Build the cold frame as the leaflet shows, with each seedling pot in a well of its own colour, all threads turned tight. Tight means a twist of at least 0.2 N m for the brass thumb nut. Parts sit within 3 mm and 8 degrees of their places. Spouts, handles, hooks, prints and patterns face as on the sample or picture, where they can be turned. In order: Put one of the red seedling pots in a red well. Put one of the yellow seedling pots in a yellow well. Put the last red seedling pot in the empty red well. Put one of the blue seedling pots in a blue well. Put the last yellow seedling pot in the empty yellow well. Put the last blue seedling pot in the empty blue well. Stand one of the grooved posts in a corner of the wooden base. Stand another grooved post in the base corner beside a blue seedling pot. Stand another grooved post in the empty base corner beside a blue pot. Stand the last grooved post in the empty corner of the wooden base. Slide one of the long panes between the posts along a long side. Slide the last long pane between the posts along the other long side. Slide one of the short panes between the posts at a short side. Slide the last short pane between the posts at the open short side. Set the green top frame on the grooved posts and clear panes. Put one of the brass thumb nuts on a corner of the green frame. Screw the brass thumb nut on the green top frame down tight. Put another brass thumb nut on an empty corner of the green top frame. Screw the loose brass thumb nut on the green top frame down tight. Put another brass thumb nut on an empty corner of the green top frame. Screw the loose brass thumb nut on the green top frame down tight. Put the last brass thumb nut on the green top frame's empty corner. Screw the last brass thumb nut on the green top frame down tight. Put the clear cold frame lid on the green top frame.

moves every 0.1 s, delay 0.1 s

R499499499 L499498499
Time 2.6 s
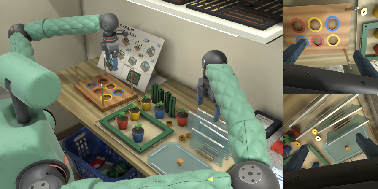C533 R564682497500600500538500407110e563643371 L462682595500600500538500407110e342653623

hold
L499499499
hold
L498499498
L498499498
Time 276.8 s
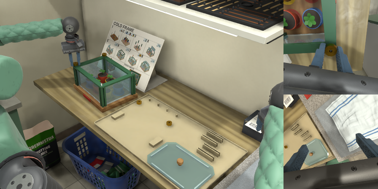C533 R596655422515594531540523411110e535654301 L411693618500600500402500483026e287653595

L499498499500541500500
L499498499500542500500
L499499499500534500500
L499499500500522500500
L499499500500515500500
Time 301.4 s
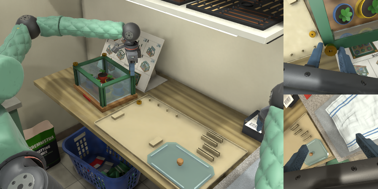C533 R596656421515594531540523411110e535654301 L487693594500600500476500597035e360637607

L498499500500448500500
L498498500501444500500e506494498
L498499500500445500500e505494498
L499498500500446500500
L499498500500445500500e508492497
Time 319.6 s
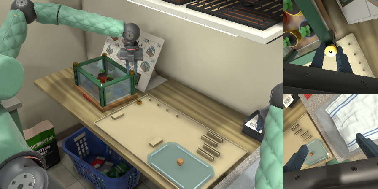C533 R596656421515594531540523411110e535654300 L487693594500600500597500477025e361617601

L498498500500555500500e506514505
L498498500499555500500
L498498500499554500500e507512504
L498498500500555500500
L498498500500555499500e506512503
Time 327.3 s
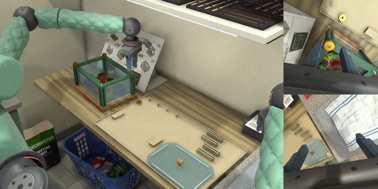C533 R596656421515594531540523411110e535655301 L488685593500600500454500411042e361624603

L500498496500481500500e509497498
L500499497500481500500e509497498
L500498497500481500500
L500498497500480500500
L501498496500480499500
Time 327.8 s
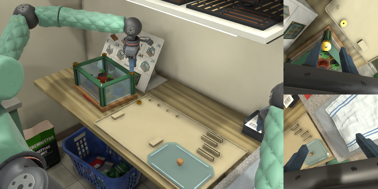C533 R596656421515594531540523411110e535655301 L489685591499600500488500401042e362622602

L501499497500481499500e509496498
L500499497500482500500
L500498497500481500500
L500499497500481500500
L500499497500481500500
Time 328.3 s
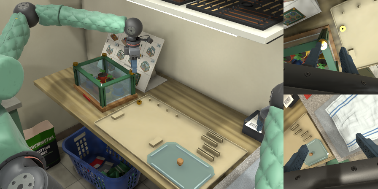C533 R596656421515594531540523411110e535654301 L490685589500600500523500403042e363619602

L500499497500481500500e509496497
L500498497500481500500
L500498497500480500500
L500499497500480500500e509496497
L500500497500481500500
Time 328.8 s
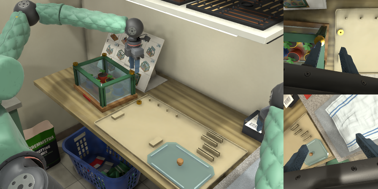C533 R596656421515594531540523411110e535655301 L490685588499600500556500417042e365616600

L501499497500481499500
L500499497500481499500
L500499497500481500500e510495497
L500499497500481500500
L500499497500481500500
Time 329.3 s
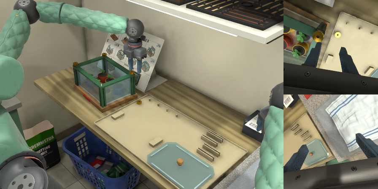C533 R596655421515594531540523411110e535654301 L492685586500600500581500441042e366613599

L500500497500481500500
L501500497500481500500e510496496
L500500497500481500500
L500500497500481500500
L500500497500480500500
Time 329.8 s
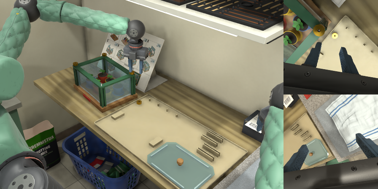C533 R596656421515594531540523411110e535655301 L492686584500600500596500472042e367611597

L500502497500481500500e510495496
L500502497500481499500
L500502497500481499500
L500503497500481500500
L501504497500481500500
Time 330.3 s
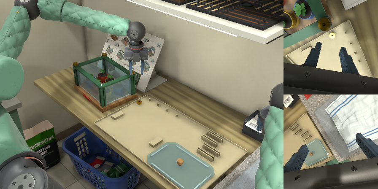C533 R596656421515594531540523411110e535655301 L493688583500600500600500508042e369608596

L501504496500481500500e512496496
L500504496500481500500e512495496
L500505496500481500500e511502499
L500507497500481500500e509515506
L500510497500481500500e510516506
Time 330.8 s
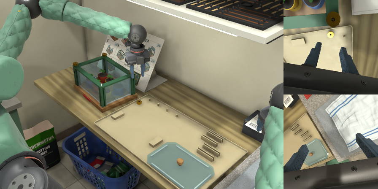C533 R596656421515594531540523411110e535654301 L494691581500600500591500542042e371608596

L500513498500481500500e511508502
L501520496500483500500e514505499
L501528495500484500500e517508500
L501539495500489500500e518514503
L500545496e519519504
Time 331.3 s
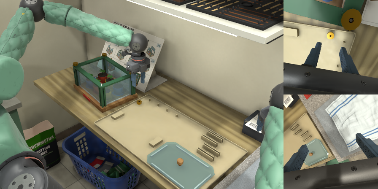C533 R596656421515594531540523411110e535654301 L496704579499600500575501566042e375612597

L499538498500499499500e516518504
L499524500
L498510500
L498502500500500500500
hold
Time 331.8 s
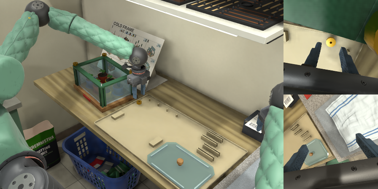C533 R596656421515594531540523411110e535654301 L496717578500600500574500567042e378617598

hold
hold
hold
hold
L499499500
hold
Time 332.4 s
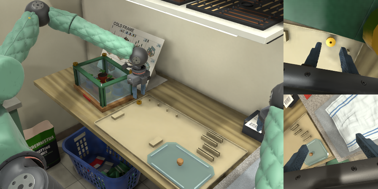C533 R596656421515594531540523411110e535654301 L496717578500600500574500567042e378617598

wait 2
L498505500500496500500
L498512500500493499500
L499519500500494499500
L499522500
L499519500e514510500
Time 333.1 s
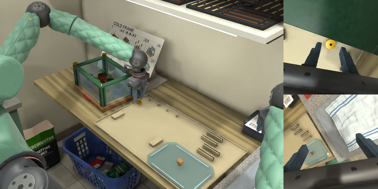C533 R596656421515594531540523411110e535654301 L496723578501600500569500572042e380620599

L498513500
L499505500
L498501500
hold
hold
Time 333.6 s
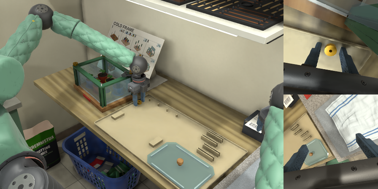C533 R596656421515594531540523411110e535654301 L496728578501600500569500572042e381621599

L499499500500500500460
L499499500500500500460
L499499500500500500460
hold
L499497500
L499489500
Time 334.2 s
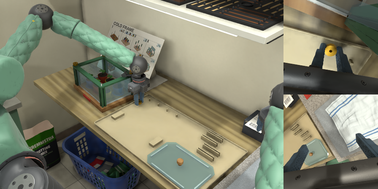C533 R596656421515594531540523411110e535654301 L496728578500600500569500572025e381621599

L498478500
L498463500e498486495
L497451500
L494444499
L488444498
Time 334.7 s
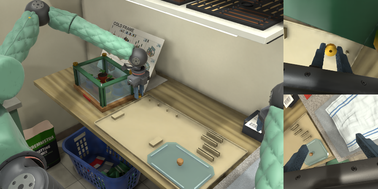C533 R596656421515594531540523411110e535654301 L496711578501600500569500572025e375613597

L480448496e481481495
L471454494500501501500
L460463490
L452474489500502500500e461495501
L448486488500502500500e458500502
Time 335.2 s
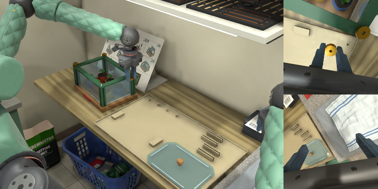C533 R596656421515594531540523411110e535654301 L481688574500600500570500571025e356605596

L446493487e457504503
L447499487500502501500e460508503
L451502488e462510503
L463506491e474511503
L476507495e486509503
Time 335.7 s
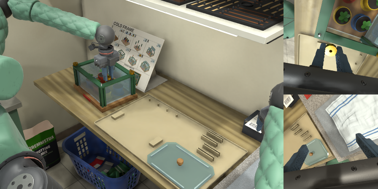C533 R596656421515594531540523411110e535655301 L455687568501600501572499569024e333609596

L489505498e498504502
Le503501501
hold
L498499500
L498499500
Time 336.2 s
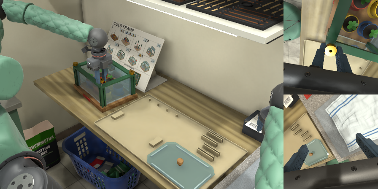C533 R596656421515594531540523411110e536655301 L452689567500600500572500569024e331610597

hold
L498500500
L498502500
L498504499
L498505499
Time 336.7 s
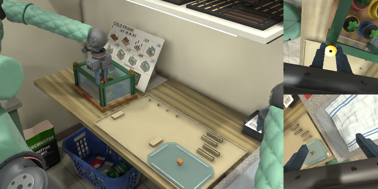C533 R596656421515594531540523411110e536655301 L451690567500600500572500569024e331610597

L498505500
L498505500e506508505
L498504500e506510505
Le505505503
hold
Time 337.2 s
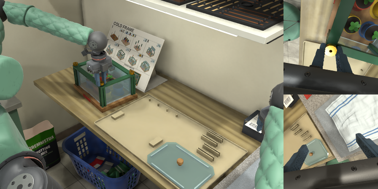C533 R596656421515594531540523411110e536655301 L451692566500600500572500569024e331613598

hold
L498500500499522500500
L499500500499545500500e505511506
L499500500500555500500
L499500500500556500500e505512506
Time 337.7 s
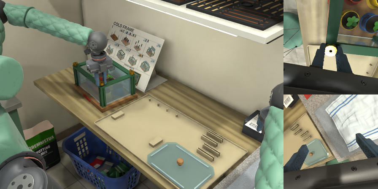C533 R596655421515594531540523411110e536654301 L451692566500600500597500526024e331617600

L499500500500555500500e505511505
L499500500500556500500
L499500500500554500500e504510505
L499500500500555500500
L499500500500555500500e505508504
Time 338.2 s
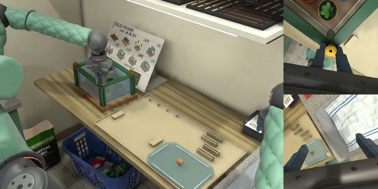C533 R596656421515594531540523411110e536654301 L451692566500600500574500433024e331622602

L499500500500555500500
L499500500500556500500e505509504
L499500500500554500500
L499500500500555500500e505507503
L499500500500555500500
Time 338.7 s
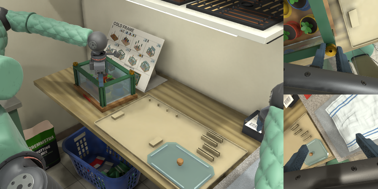C533 R596656421515594531540523411110e536655301 L451692566500600500495500400024e331627603

L498500500500556500500e505507503
L498500500500554500500
L498500500500555500500e505507503
L498500500500555500500
L498500500500555500500e506506502
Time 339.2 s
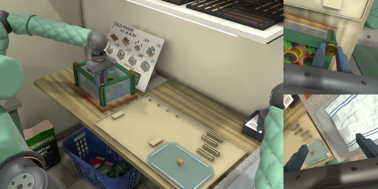C533 R596656421515594531540523411110e535654301 L451692566500600500413500450024e331631605

L498500500500555500500
L498500500500554500500
L498500500500555500500e506506502
L498500500500555500500
L498500500500555500500
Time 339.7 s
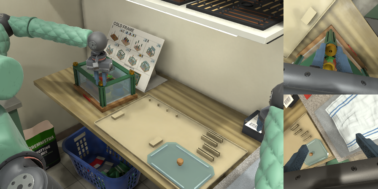C533 R596656421515594531540523411110e536654301 L451692566500600500411500546024e331635605

L498500500500554500500e506506502
L498500500500555500500
L498500500500556500500e506506502
L498500500500550500500
L498500500500533500500
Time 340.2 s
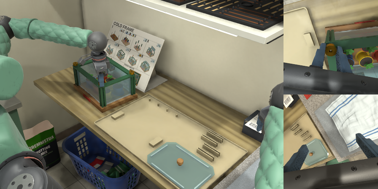C533 R596656421515594531540523411110e535654301 L451692566500600500489500599024e331638606

hold
L498500500500502500500
hold
L498499500
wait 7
L498499500500500500511
hold
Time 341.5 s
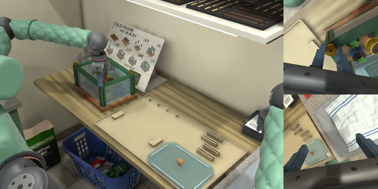C533 R596656421515594531540523411110e535655301 L451692566500600500509500600024e331639607

hold
hold
hold
L499499500500486500500
L499500500500465500500
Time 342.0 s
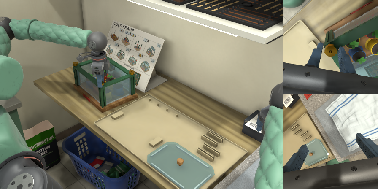C533 R596656421515594531540523411110e535655301 L451692566500600500502500600035e331639607

L499500500500451500500e504496500
L499499500500444500500e504492499
L499498500500444500500
L498498500500443500500e504494499
L498499500500444500500
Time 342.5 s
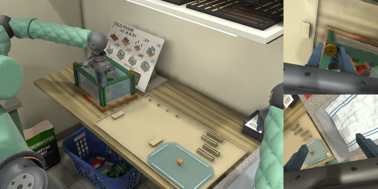C533 R596656421515594531540523411110e535655301 L451693566500600500419500558035e331636606

L499499500500443500500e503492499
L499499500500443500500
L499499500500444500500e506491498
L498499500500443500500
L498498500500443500500e504492498
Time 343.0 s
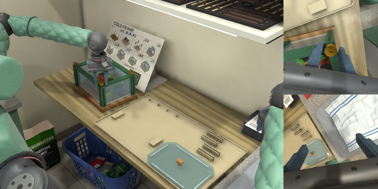C533 R596656421515594531540523411110e535654301 L451693566500600500413500451035e331632605

L498499500500443500500
L499499500500444500500e506492498
L499499500500443500500
L499499501500442500500e505491498
L498499500500442500500
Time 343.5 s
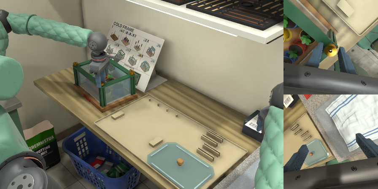C533 R596656421515594531540523411110e536655301 L451693567500600500497500400035e330628604

L498499500500443500500e505491498
L499498500500444500500
L499498500500443500500e505490498
L498499500500444500500
L498499500500443500500e505489497
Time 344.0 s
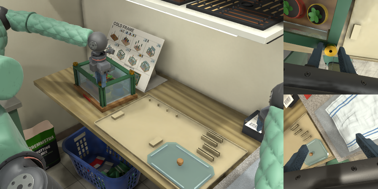C533 R596656421515594531540523411110e536654301 L451692566500600500578500437035e330624602

L499500500500443500500
L499499500500443500500e505489497
L499499500500443500500
L498498500500443500500e505488496
L498498500500444499500
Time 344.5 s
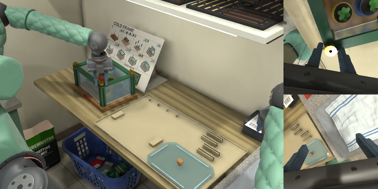C533 R596656421515594531540523411110e535655301 L451693566500600500594500534035e331618600

L498499500500443500500e505487496
L499499500500455500500
L499499500500478500500
hold
L498499501
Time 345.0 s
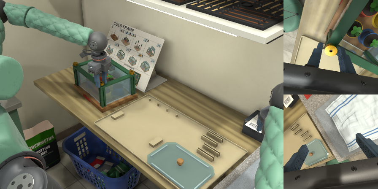C533 R596656421515594531540523411110e535654301 L451693566500600500557500582035e331615599

hold
L498499500500500500465
hold
L499499500
hold
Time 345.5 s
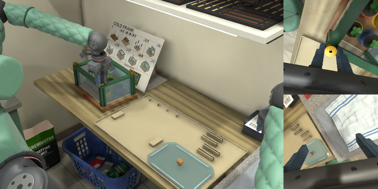C533 R596656421515594531540523411110e535654301 L451693566500600500557500582026e331615599

L499499500500512500500
L499499500500534500500e505506503
L499499500500551499500
L499499500500556499500e505511505
L499499500500557499500
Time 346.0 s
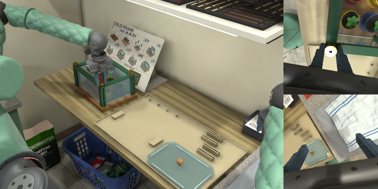C533 R596656421515594531540523411110e536655301 L451693567500600500594500534025e331618600

L499499500500557499500e505510505
L499499500500557500500
L499499500500556500500e505509504
L499499500500557499500
L498499500500556500500e505510504
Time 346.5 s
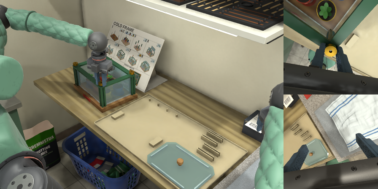C533 R596656421515594531540523411110e535655301 L451693567500600500577500436025e331624602

L498499500500557500500
L498499500500557500500e505507503
L498499500500556500500
L498499500500556500500e505507503
L498499500499556500500
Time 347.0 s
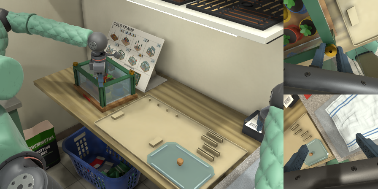C533 R596656421515594531540523411110e535655301 L451693566500600500476500403025e330628604

L498499500500556500500e506507503
L498499500500557500500
L498499500500557500500e505508503
L498499500500557500500
L498499500500557500500e506506502
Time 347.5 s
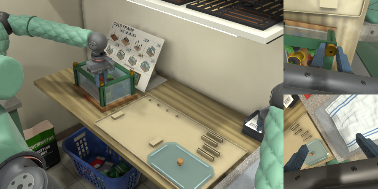C533 R596656421515594531540523411110e535654301 L451693566500600500408500461025e331633605

L498499500500557500500
L499499500500556500500e507505502
L499499501500557500500
L499499500500557500500e505507503
L499499501500557500500
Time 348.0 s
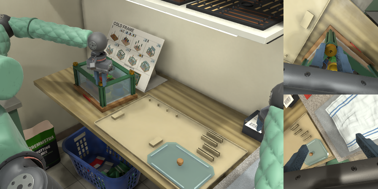C533 R596655421515594531540523411110e535654301 L451693566500600500426500568025e331636606

L499499500500556500500e505505502
L499499500500556500500
L499499500500557500500e505505502
L499499500500545500500
L499499500500523499500
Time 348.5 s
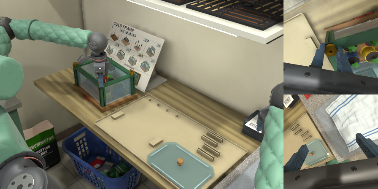C533 R596656421515594531540523411110e536655301 L451693566500600500503500600025e331639607

L499499500500506499500
hold
hold
L499499500500500500510
hold
hold
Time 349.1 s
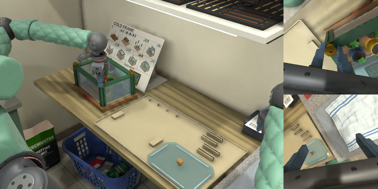C533 R596656421515594531540523411110e535655301 L451693566500600500508500600035e331639607

hold
L498499500500488500500
L498499500500466500500e504496500
L499499500500449500500
L499498500500444500500e504492499
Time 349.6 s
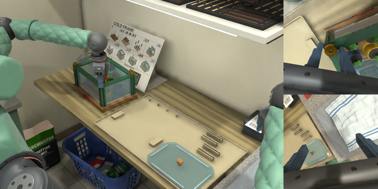C533 R596655421515594531540523411110e535654301 L451693566500600500478500597035e331638606

L498499500500443500500
L498498500500443500500e503493499
L498499500500442500500
L499499500500443500500e504493499
L499500500500443500500
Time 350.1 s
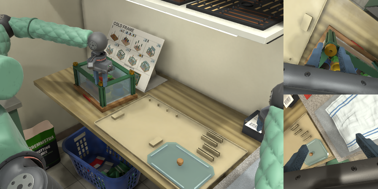C533 R596656421515594531540523411110e535654301 L451693566500600500405500531035e331635606

L499498500500443500500e505491498
L498498500500444500500
L498498500501443500500e505491498
L498500500500444500500
L499499500500444500500e506491498
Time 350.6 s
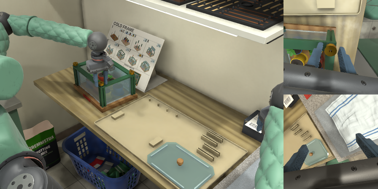C533 R596656421515594531540523411110e535655301 L451693566500600500424500435035e331631604

L499499501500443500500
L499499501500443500500e505492498
L498499500500443500500
L498499500500443500500e505491498
L498498500500444500500
